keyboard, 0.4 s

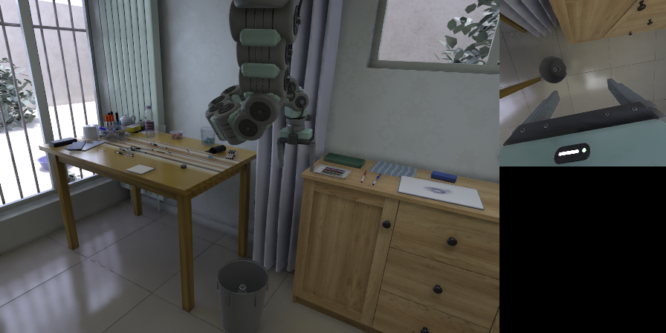R 193 401 1126, 10 99 3, 89 -7 -45, 110. Base. Camera 1333, 1 34 94, 100 -4 0

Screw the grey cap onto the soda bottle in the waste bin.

B 123 20 4.2
